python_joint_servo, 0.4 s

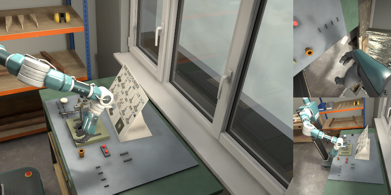R joints 88 58 -124 67 98 -95 77, 397 -448 997, -67 44 -60, -11 -86 -51, 46, tips 15 16 124, 24 78 125, 6 77 125, -10 40 66, -21 39 59. Torso joints 867. Base. Camera 209 -1514 1920, 37 74 -56, 91 -41 6
arm.servo_j([1.536, 1.021, -2.163, 1.170, 1.705, -1.651, 1.346])
arm.gripper.move(0.046)
arm.move_thumb(0.015, 0.016, 0.124)
arm.move_index(0.024, 0.078, 0.125)
arm.move_middle(0.006, 0.077, 0.125)
arm.move_ring(-0.010, 0.040, 0.066)
arm.move_little(-0.021, 0.039, 0.059)
torso.move(0.867)
base.move(0.000, 0.000, 0.000)

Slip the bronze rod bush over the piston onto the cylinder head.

arm.servo_j([1.531, 1.061, -2.136, 1.283, 1.606, -1.531, 1.159])
arm.move_thumb(0.015, 0.017, 0.124)
arm.move_middle(0.006, 0.078, 0.125)
arm.move_ring(-0.010, 0.041, 0.066)
